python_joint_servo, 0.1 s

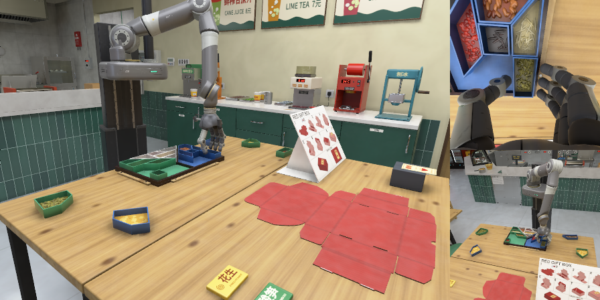R joints -60 62 -18 117 81 21 -148, 365 292 59, -1 3 -100, -33 94 4, 54, tips 0 -40 176, 30 38 178, 0 38 178, -30 38 178. Torso joints 977. Base. Camera 1525 -424 448, -79 55 -28, 56 83 2
arm.servo_j([-1.053, 1.081, -0.319, 2.040, 1.407, 0.361, -2.589])
arm.gripper.move(0.054)
arm.move_thumb(0.000, -0.040, 0.176)
arm.move_index(0.030, 0.038, 0.178)
arm.move_middle(0.000, 0.038, 0.178)
arm.move_ring(-0.030, 0.038, 0.178)
torso.move(0.977)
base.move(0.000, 0.000, 0.000)

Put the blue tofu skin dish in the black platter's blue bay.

arm.servo_j([-1.074, 1.033, -0.344, 2.071, 1.340, 0.379, -2.533])
arm.gripper.move(0.055)
arm.move_thumb(0.000, -0.041, 0.176)
